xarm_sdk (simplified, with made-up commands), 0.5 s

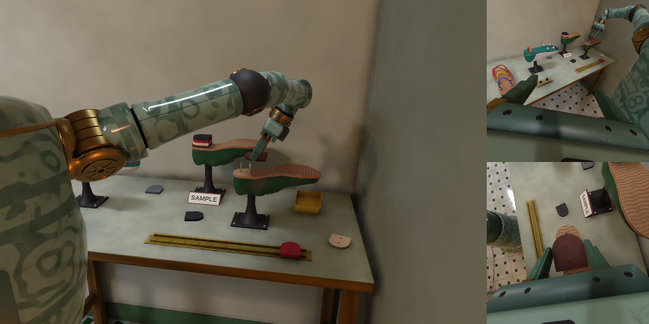R 238 -732 234, 38 34 -86, 69 -72 2, 59. L 405 95 346, 6 -94 -33, -100 -4 -7, 110. Base. Camera -555 -99 576, 75 -56 -34, -59 -81 2
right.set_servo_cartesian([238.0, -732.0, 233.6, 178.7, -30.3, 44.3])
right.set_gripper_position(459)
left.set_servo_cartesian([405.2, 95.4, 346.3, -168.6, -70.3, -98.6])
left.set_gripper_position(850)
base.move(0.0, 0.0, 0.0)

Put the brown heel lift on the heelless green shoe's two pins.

right.set_servo_cartesian([259.6, -710.0, 224.9, 178.8, -30.3, 44.8])
right.set_gripper_position(383)
left.set_servo_cartesian([405.1, 95.5, 346.2, -168.5, -70.3, -98.7])
